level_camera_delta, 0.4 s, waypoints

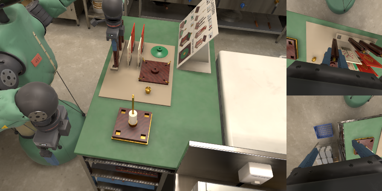R -218 621 290, 0 100 0, 7 0 100, 110. L -102 709 830, 0 100 0, 14 0 99, 20. Base. Camera 896, 3 80 61, 100 -4 0

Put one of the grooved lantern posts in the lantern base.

R501501499500500500500 L570496368500500500480 B500500500
